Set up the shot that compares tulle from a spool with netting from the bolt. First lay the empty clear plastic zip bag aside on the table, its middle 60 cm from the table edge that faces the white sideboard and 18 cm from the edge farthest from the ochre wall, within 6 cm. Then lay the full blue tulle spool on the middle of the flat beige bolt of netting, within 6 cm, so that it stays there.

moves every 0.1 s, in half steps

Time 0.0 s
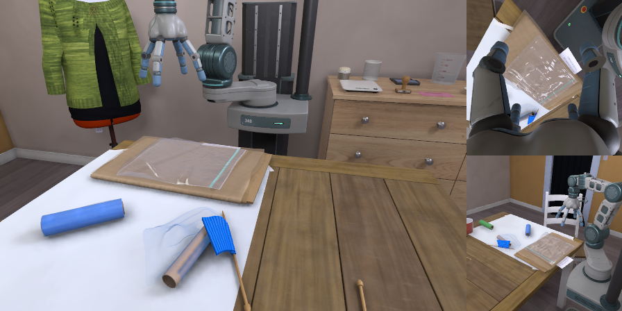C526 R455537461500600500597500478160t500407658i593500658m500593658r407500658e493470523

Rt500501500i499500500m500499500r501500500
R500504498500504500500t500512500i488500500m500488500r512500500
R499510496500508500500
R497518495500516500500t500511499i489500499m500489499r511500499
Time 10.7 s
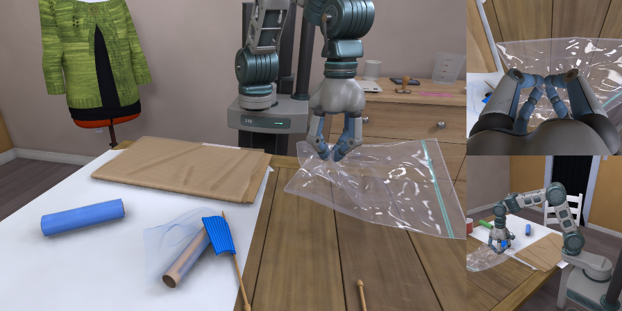C526 R556565385502600492553492415007t500486654i513500654m500513654r485500652e529475455

R586512449
R568530458500500500500
R548552469504500501500
R524572481507500502500
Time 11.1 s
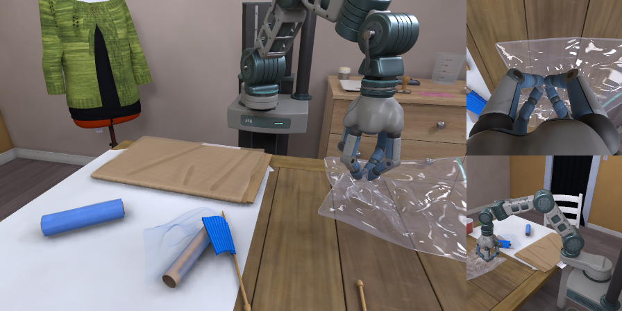C526 R569574377501600495553495415007t500486654i513500654m500513654r485500652e540483444

R511584493509500502500
R502574500509500502500
R498558500
R498542500502498500500
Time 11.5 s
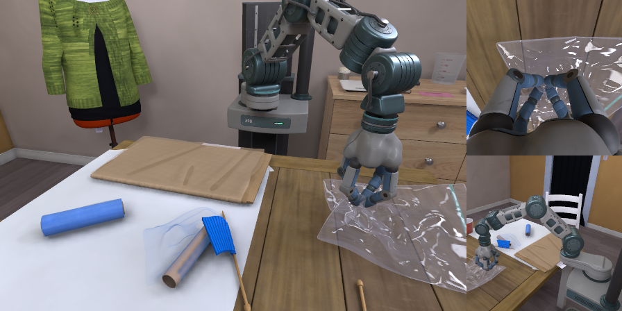C526 R570588377500600500553500415007t500486654i513500654m500513654r485500652e544491437

R498530500
R500518498500500500500
R500508500
hold
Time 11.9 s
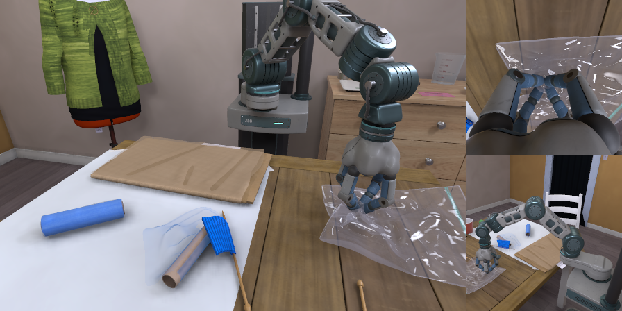C526 R570591377500600500553500415007t500486654i513500654m500513654r485500652e545493436

hold
R500498500t500512493
Rt500505497i489500493m500489493r508500495
R500498500t500490502i507500501m500507501r493500502
Rt500480503i520500503m500520503r482500504
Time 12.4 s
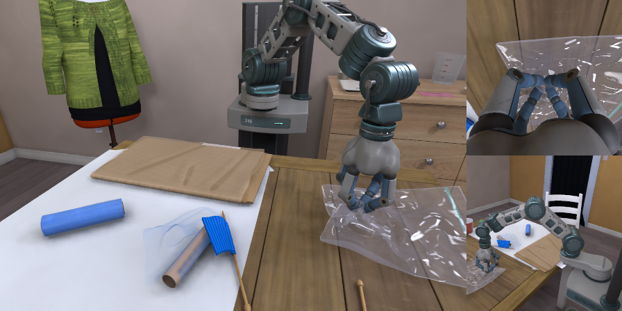C526 R570591377500600500553500415011t500484654i514500654m500514654r483500653e544493436

Rt500479503i523500504m500522504r481500505
Ri518500503m500521504r482500504
Rt500496501i508500501m500512502r487500503
Ri502500500m500503500r497500500
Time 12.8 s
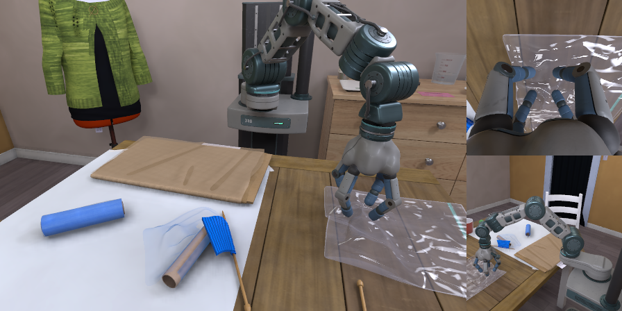C526 R570591377500600500553500415052t500464657i535500658m500535658r464500657e544493436

Rt500501500i497500499m500497499r503500499
Rt500503499i492500498m500491498r510500498
Rt500506498i488500497m500488497r513500497
Ri491500497r510500497
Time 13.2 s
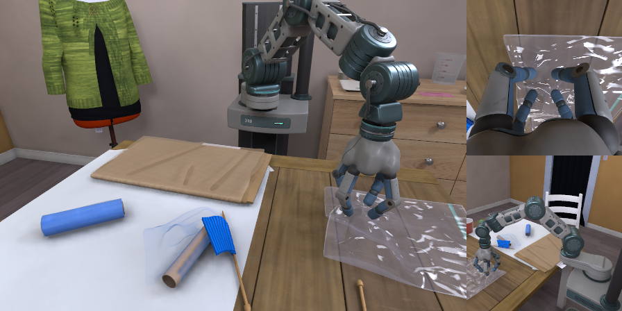C526 R570591377500600500553500415044t500468657i529500656m500531656r469500657e544493436

Rt500503499i496500499m500495499r505500499
Rm500499500r501500500
Rt500499501i502500502m500502501r499500501
R500498500i503500501m500503501r497500501
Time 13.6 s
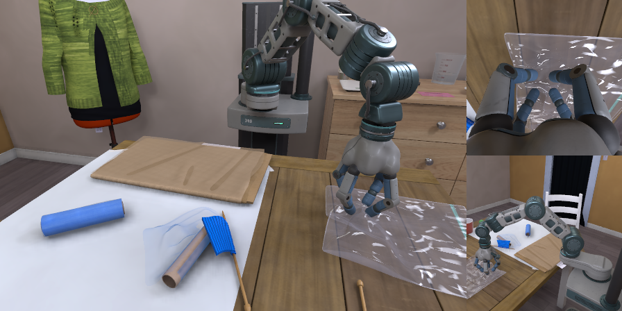C526 R570591377500600500553500415037t500471656i525500655m500527655r473500655e544493436

R498484500498500500500t500498501i503500501
R498466500496500499500i502500501m500502501r498500501
R500442502493500498500t500496501i507500502m500506502r494500502
R500424502493500496500t500494500i509500501m500508501r492500501
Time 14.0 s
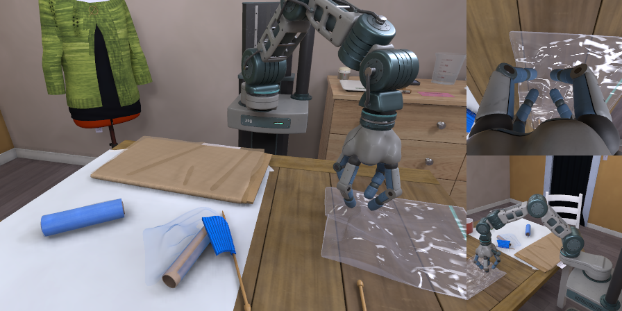C526 R570584377501600497553497415043t500468657i529500657m500530657r470500657e543489439

R490416501491500496500t500483501i520500501m500519501r482500501
R475420500489498499500t500480500i521500500m500521500r479500500
R451440500491494498500
R428464500493490498500e442478525
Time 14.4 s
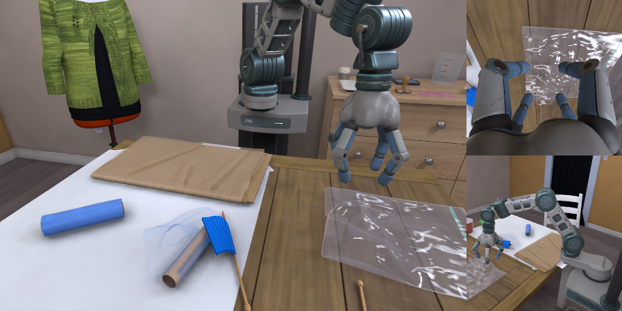C526 R565568377503599490555490417083t500448658i550500658m500550658r449500658e537481447

R404484498494488500500e433484521
R394496498494486500500r499500500
R392502499496486499500
R390504497496486501500
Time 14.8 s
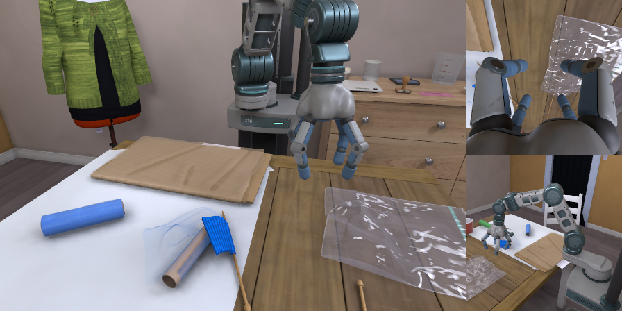C526 R544566376505599486562486423088t500446657i553500657m500554657r446500658e523478451

R388502498494486501500
R388502500494486500500
R388502500494488500500
R388502498496488499500
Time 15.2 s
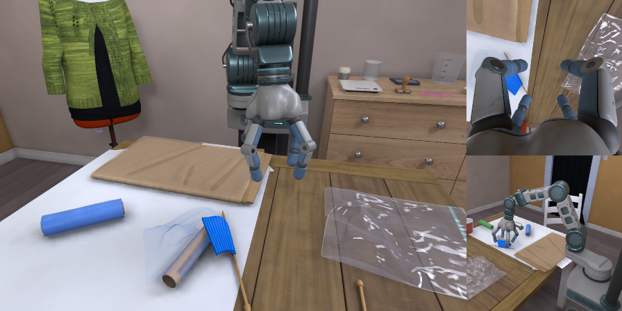C526 R520567375506598482570483431089t500446657i553500657m500554657r446500658e510477454

R390502499494486501500
R388502500494486501500
R390502499494486501500
R388502500494486500500
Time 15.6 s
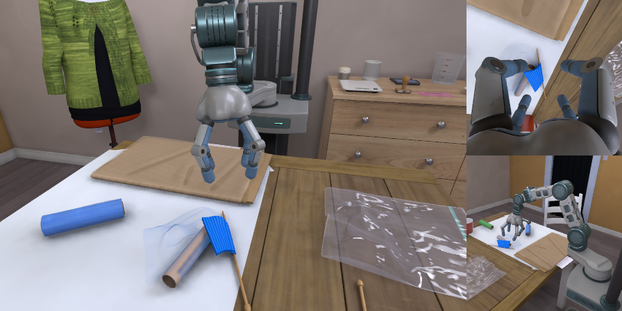C526 R496567375508597479577480439089t500446657i553500657m500554657r446500658e498478455

R388502500494486500500
R388500500492486502500
R390500499492486502500
R390500499492486502500
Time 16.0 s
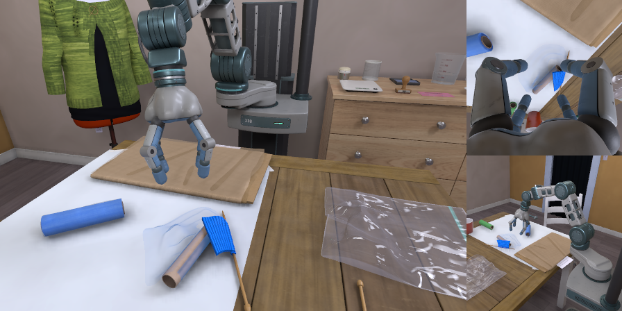C526 R476567374510596475583478448089t500446657i553500657m500554657r446500658e485481455

R388502500492486502500
R388502500492486502500
R388502500494486501500
R390502499492486500500
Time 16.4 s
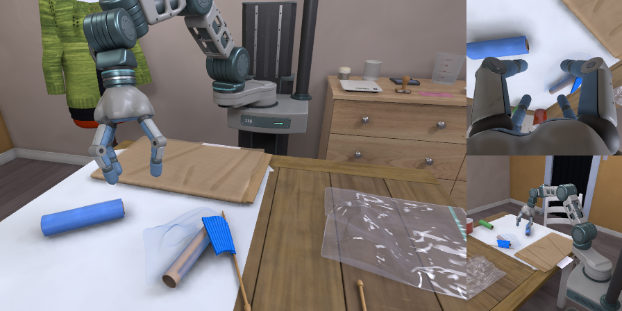C526 R449567373512595472589477460089t500446657i553500657m500554657r446500658e471488454

R396510498492488500500
R404518498494490501500
R425538497496492501500
R449554495
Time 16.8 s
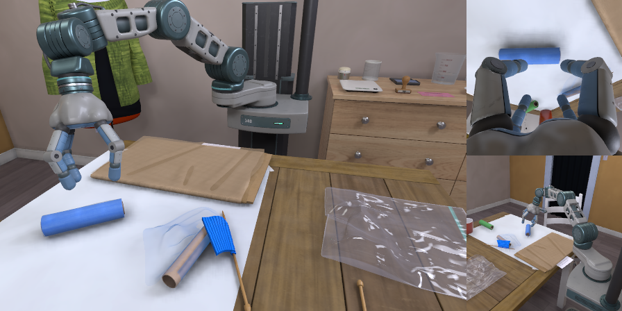C526 R430572373514594469592476468089t500446657i553500657m500554657r446500658e456503452

R470550495
R482536494
R491518496
hold
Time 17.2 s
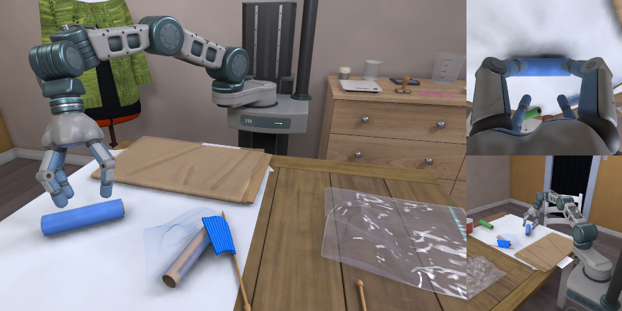C526 R425580372514594469592475468089t500446657i553500657m500554657r446500658e453511450

hold
R500498500
hold
R500506500
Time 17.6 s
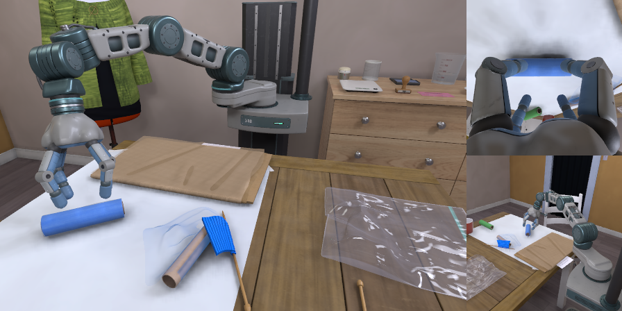C526 R425580372514594469592476468089t500446657i553500657m500554657r446500658e453510450

R500520500
R500534500
R500544500
R500542498
